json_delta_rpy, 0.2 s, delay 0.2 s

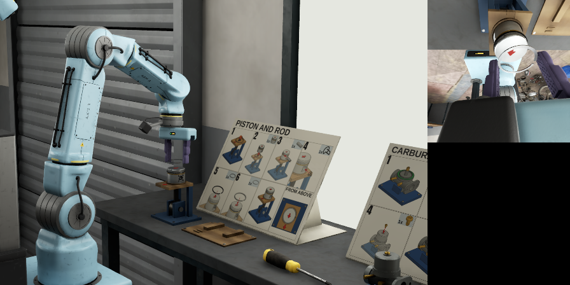R 419 59 174, -11 -9 -99, 27 -96 5, 51. Camera -719 -1497 563, 63 76 -18, 77 -64 1

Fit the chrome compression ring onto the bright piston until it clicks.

{"arm": {"position": {"x": 0.0, "y": 0.6, "z": 0.4}, "rotation": {"roll": -0.2, "pitch": -0.1, "yaw": 0.1}, "grip": 0.57}}
